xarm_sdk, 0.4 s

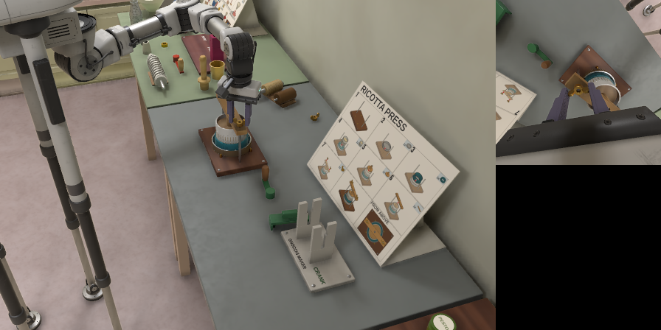R 565 -333 173, 0 0 -100, -64 77 0, 36. Base. Camera -62 -1362 989, 42 65 -63, 85 -53 0
arm.set_servo_cartesian([564.5, -332.7, 172.6, 179.9, 0.0, -140.0])
arm.set_gripper_position(282)
base.move(0.0, 0.0, 0.0)

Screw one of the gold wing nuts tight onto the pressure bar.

arm.set_servo_cartesian([564.1, -333.3, 172.6, 180.0, 0.0, -140.0])
arm.set_gripper_position(367)
base.move(-0.1, -0.1, 0.0)
